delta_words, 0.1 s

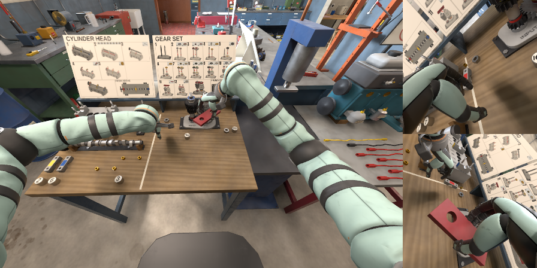R 26 352 416, 0 100 -1, -74 1 67, 38, tips 13 15 104, 18 66 105, 3 66 105. L -195 467 418, 0 100 0, 27 0 -96, 25, tips 13 -13 104, 13 -66 105, 5 -37 62. Base. Head -1 41. Camera 549, 0 75 66, 100 0 0

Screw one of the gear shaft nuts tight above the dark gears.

R left 11 up 18 away 16 cw 9 close 14t501524494i500485497m500489497 L right 0 open 1t500500500i500500500m500500499
